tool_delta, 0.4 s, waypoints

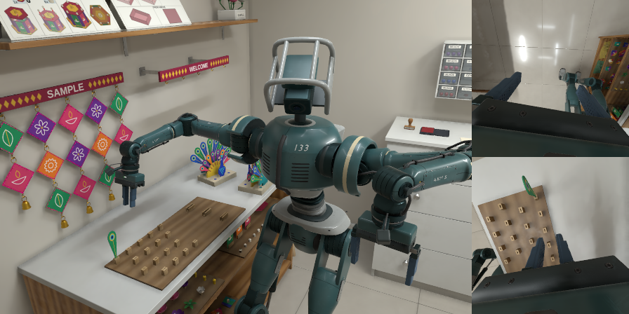R -431 684 1268, -10 98 -20, -86 1 51, 24. L 306 551 685, 0 100 0, -77 0 63, 110. Base. Camera 1632, -1 37 93, 100 3 0

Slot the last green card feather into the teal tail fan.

R611467542500513497500 L500500500 B500500500
